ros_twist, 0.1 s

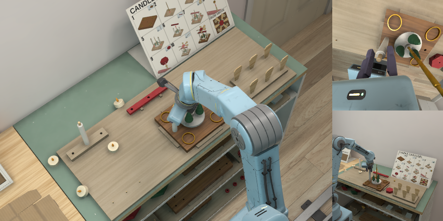R 518 -55 146, 31 14 -94, 43 -90 1, 30. Base. Camera -111 452 1400, 44 -32 -84, -65 -76 -5

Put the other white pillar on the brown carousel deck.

twist: {linear: {x: -0.024, y: 0.009, z: 0.147}, angular: {x: 0.01, y: 0.00, z: 0.04}}
gripper: {position: 0.030}
cmd_vel: {linear: {x: 0.000, y: 0.000}, angular: {z: 0.00}}
